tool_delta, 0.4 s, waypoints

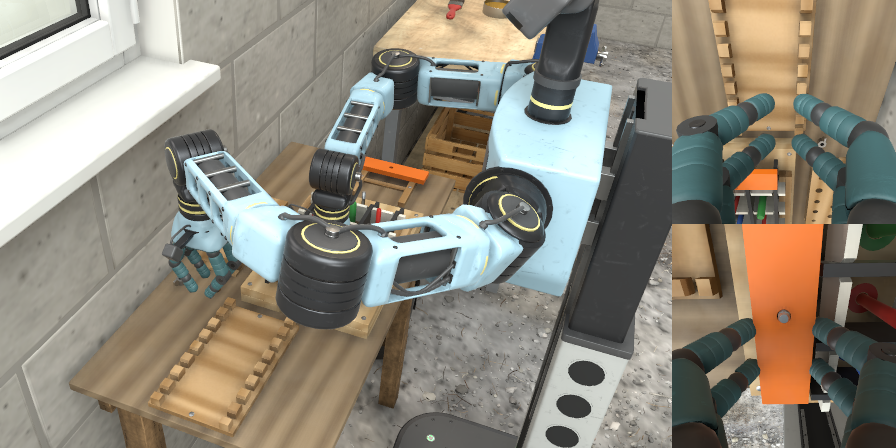R 20 792 924, -1 100 1, 37 0 93, 38, tips 19 -27 130, 19 28 131, -19 28 131, -19 -27 130. L -169 697 794, 0 100 0, -93 0 37, 13, tips 19 15 131, 19 -15 131, -19 -15 131, -19 14 131. Base. Camera 836, 3 59 81, 100 -4 0

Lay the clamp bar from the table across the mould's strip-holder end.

R500499505486501500485t500512497i500479493m500478493r500520494 L500500500500500500499t500500500i500500500m500499500r500500500 B500500500
